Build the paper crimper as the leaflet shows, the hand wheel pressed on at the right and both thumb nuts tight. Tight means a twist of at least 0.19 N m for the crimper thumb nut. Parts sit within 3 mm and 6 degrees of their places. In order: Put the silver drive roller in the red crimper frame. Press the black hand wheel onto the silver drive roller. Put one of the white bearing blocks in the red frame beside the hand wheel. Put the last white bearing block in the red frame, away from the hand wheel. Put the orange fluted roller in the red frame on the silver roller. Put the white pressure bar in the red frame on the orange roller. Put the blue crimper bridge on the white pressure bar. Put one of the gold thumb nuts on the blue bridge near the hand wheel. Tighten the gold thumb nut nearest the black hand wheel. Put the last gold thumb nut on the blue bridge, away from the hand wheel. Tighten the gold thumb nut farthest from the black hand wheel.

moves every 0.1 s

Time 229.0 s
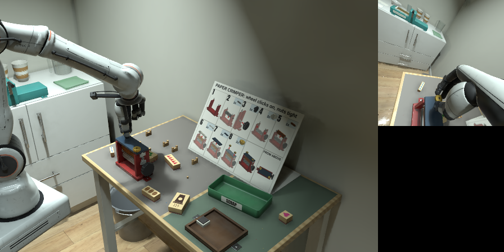C528 R441671565500600500484500599015t519548676i534584677m508586677r486557587l470557578e371559489

R500500501500519499500
R501500501501519499500t509534487r500501496l500501497
R501500500501519499500
R501500500500519499500r499501497l500501497
R501500501500519499500t512534487r499502498
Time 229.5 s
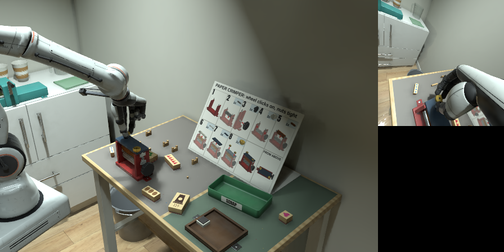C528 R441671565500600499515501599015t516549676i534584677m508585677r486558582l470559574e362559484

R501500501500519499500
R500500500500518499500
R501500500500518499500t513534486r500502499
R501500500500519499500
R501500500500518499500t514534487
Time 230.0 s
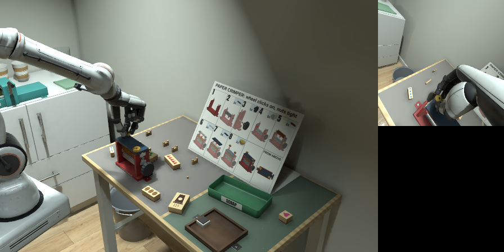C528 R441671566500600499551501586014t516549675i534584677m508585677r486561580l469559573e356559479

R501500500500517499500
R501500500500515499500t516534487i496485495
hold
R501500500500503500500
Rt518534487i497484494m500483492
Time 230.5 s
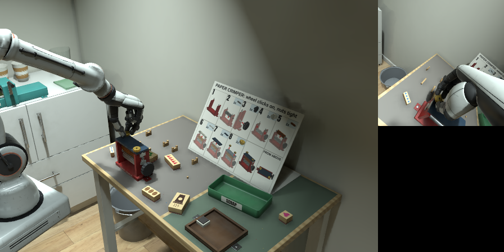C528 R441670566501600500566500575014t515549675i534583677m508586677r486561580l469559573e354560476

hold
Rt514525492i497489496m500488495
Rt504507498i498497499m500496499
Rt499500500i499501500m499501500
Rt500499500i500502500m499501500
Rt501499500i500503500m500502500
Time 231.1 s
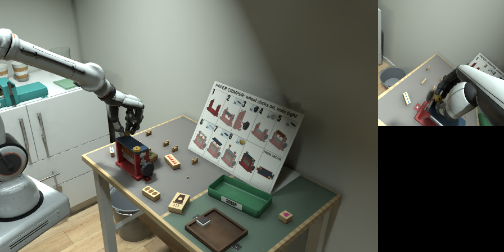C528 R441670566501600499566500575018t514547676i534585678m507587678r486561580l469559573e354560476

Rt501499500i500502500m500502500
Rt503495500i499504500m500505500r500499502l500499502
Rt505495500i499505500m501503500r500496505l501497504
Rt507495500i500503500r500496506l501497508
Rt507497501r500498508l500499505
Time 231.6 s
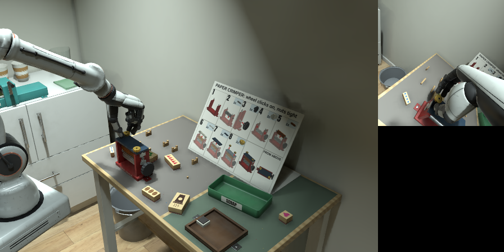C528 R441671566501600499567500575028t518542676i533591678m508591678r486558583l469557576e354560476

R500499499t505498501l500499503
R500497499501500499500t504499501r500500506l501500502
R500496499t501500500r500500503l501500502
R500497499501504499500t498502500r500500503l501500502
R500499500500509500500l500500503
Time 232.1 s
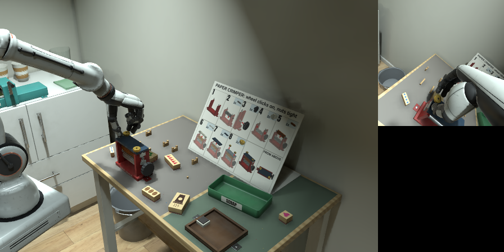C528 R441669566502600501568498573030t524540677i534591678m509591678r486557592l470556582e353560475

R500499500500513500500t498502500
R500499500500514500500l500500502
R500499500500515499500
R500500500499517499500
R500500500499518500500
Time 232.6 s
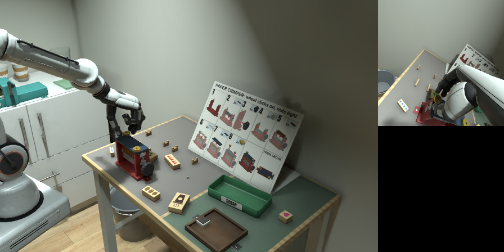C528 R441669566502600501586498552028t522542677i534591678m509591678r486557594l469556585e354560473

R500499501500518500500
R500499501500518499500
R500500500499518499500
R500500500499519500500
R500500500500518500500
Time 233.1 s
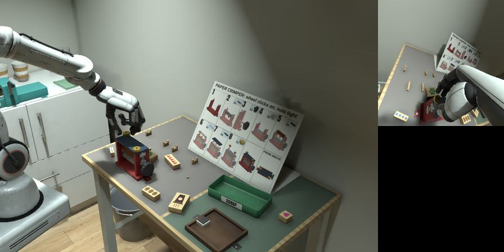C528 R441669566502600501598498519028t522542677i534591678m509591678r486557594l469556585e359559476

R500501500499518500500
R500501500499518500500
R500500500499518500500
R500500499499518501500
R500501500500516501500
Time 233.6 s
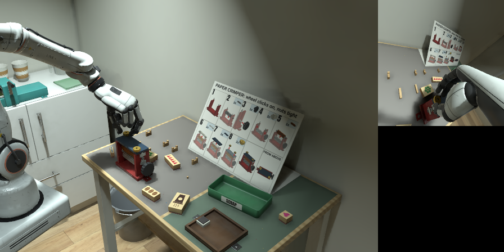C528 R441669566503600500599497488028t522542677i534591678m509591678r486557594l469556585e364559484

R500501500500513500500
R500501500499508500500
R500502499
R500502499
R500501499500500501500
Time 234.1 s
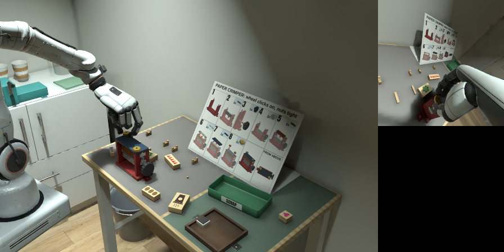C528 R441670566502600499596497472028t522542677i534591678m509591678r486557594l469556585e366559489

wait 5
R500500500
hold
hold
hold
hold
R500501500t500503500i500499500m500497500
R500501500501500500500t500505500i500496500m500495500
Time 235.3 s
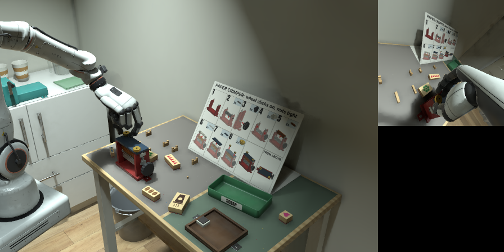C528 R441671567502600499596498471025t522543677i534590678m509590678r486557594l469556585e366559489

R500500499t500505500m500495500
Rt499500500i500496500m500495500
Ri500496500m500495500
Rm500501500
R500500500500502500500i500496500
R499500500500508500500t501508498i499498499m500496498
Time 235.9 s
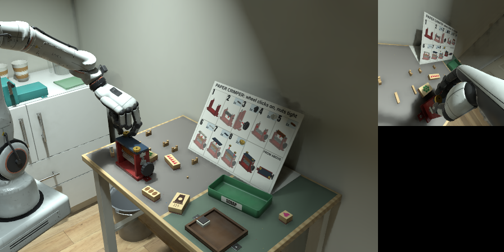C528 R441671566502600500595498469021t521543677i534584678m509587678r486557594l469556585e366559489

R500500500500514500500t502521494i498492497m500489496r500501497l501500497
R500500499500518500500t503529490i497488495m499485494r500500496l501501496
R500500499500518500500t504526491r500500496
R500500499500518500500t504525492i498490497r500500496l501501496
R500500499500518501500t506526491i498489496r500500496
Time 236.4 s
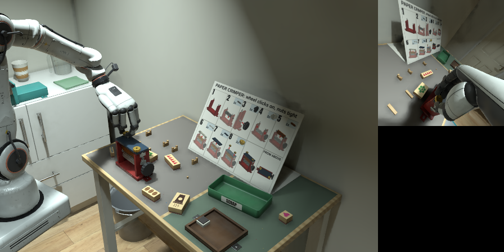C528 R441671567502600500582498443016t519547676i534583677m508585678r486557589l470557580e370560498

R500500499500518501500t506529490i497487496m500485494r500501496l501501497
R500500499499518501500t506524493i498490497m500487495r500501496l500501497
R500500499499519500500t507525492i497490496m500486494r499501496l500501497
R500500498500519500500t509529490i497488495m499484493r499501496l500501497
R500500498501518501500t511532488i497487495m499482492r499501497l500501497
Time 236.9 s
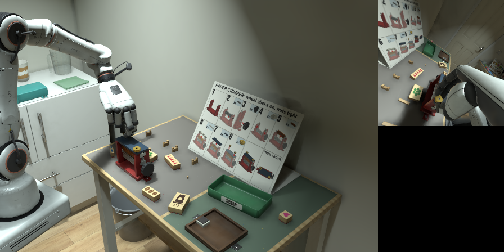C528 R441671567502600499555498417015t515547676i534582677m509585678r486558582l469559574e375562508

R499500499500518501500t512534487i497486495m498481491r500502497l500501497
R499500499500519500500t514534487r500502498
R499500498500518500500t516533487m499480491
R499500498500511501500
hold
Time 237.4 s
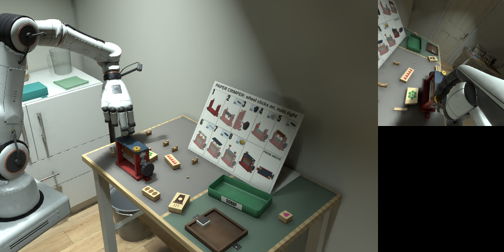C528 R441671566501600498532498405013t514549675i534583678m509583678r486560580l469560572e380565514

R501500499501501500500t518533488i496483493m499483492r499501499
hold
R502500500
Rt513525492i497486495m499489495
Rt505509498i499495499m500496499
Rt500499500i500501500m500501500
Rt500499500m500501500
Rt501499500i500502500m500502500
